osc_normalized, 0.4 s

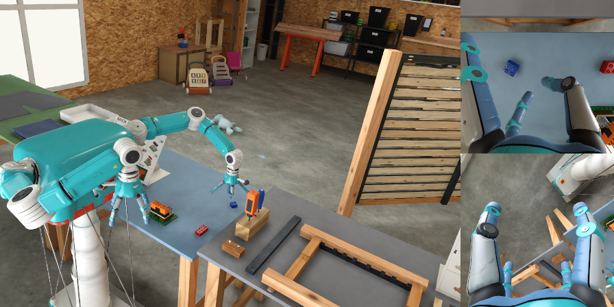R 458 -155 422, 0 0 -100, 0 100 0, 126, tips 0 -73 123, 72 0 123, 0 72 123, -72 0 123. L 428 545 116, 0 -2 -100, 68 -73 1, 22, tips 0 18 123, 96 0 109, 0 -18 123, -96 0 108. Base. Camera 1158 -802 1129, -44 78 -45, 84 53 10

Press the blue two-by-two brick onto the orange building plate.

[0.000, 0.000, 0.000, 0.000, 0.000, 0.000, -1.00, 0.000, 0.000, 0.000, 0.000, 0.000, 0.000, 0.000, 0.000, 0.000, 0.000, 0.000, 0.000, -0.036, 0.345, -0.111, 0.002, -0.004, 0.271, 0.64, 0.000, 0.000, 0.000, 0.000, 0.000, 0.000, 0.000, 0.000, 0.000, 0.000, 0.000, 0.000, 0.000, 0.000, 0.000]
